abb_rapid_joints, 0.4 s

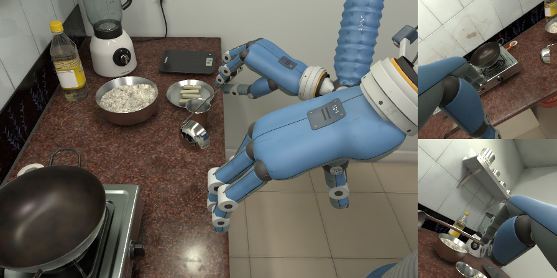R joints 112 19 29 112 -155 -99 148, 786 -352 216, 63 -43 -65, 54 -36 76, 0, tips 27 59 197, 38 83 199, 7 84 198, -22 84 191. L joints 152 -12 11 106 -34 -10 49, 716 105 312, 0 0 -100, -100 0 0, 154, tips 27 17 196, 37 -167 198, 7 -168 200, -22 -169 194. Torso joints 326. Camera 829 437 749, 0 -73 -69, -100 -1 1
T_ROB_R: MoveAbsJ [112.2,19.4,28.8,111.7,-154.8,-99.3,148.2], vmax, fine, tool0;
T_ROB_R: g_MoveTo 0.0;
T_ROB_R: Set_thumb [26.7,59.4,197.1];
T_ROB_R: Set_index [37.9,82.9,199.4];
T_ROB_R: Set_middle [7.5,83.5,198.2];
T_ROB_R: Set_ring [-21.8,83.9,191.5];
T_ROB_L: MoveAbsJ [151.7,-11.7,11.0,106.1,-34.4,-9.5,49.2], vmax, fine, tool0;
T_ROB_L: g_MoveTo 153.6;
T_ROB_L: Set_thumb [26.5,17.3,196.4];
T_ROB_L: Set_index [37.1,-167.1,198.5];
T_ROB_L: Set_middle [7.1,-167.7,199.5];
T_ROB_L: Set_ring [-22.0,-168.6,193.7];
Set_torso [326.0];

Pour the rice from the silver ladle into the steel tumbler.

T_ROB_R: MoveAbsJ [113.3,9.1,25.9,108.7,-158.5,-94.5,147.2], vmax, fine, tool0;
T_ROB_R: Set_thumb [28.5,81.0,189.2];
T_ROB_R: Set_index [36.6,69.4,193.8];
T_ROB_R: Set_middle [7.3,78.0,195.4];
T_ROB_R: Set_ring [-21.8,82.9,190.5];
